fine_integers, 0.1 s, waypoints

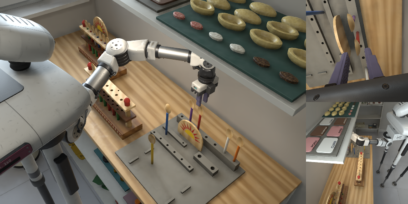R 753 -251 242, 0 0 -100, 98 -21 0, 29. Base. Camera -81 -675 1101, 55 47 -69, 65 -76 0
75298,-25136,24158,-24390,-19749,-3,2949,0,0,0

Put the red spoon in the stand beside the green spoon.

75275,-25417,23558,-24382,-19887,40,2949,-50,12,1
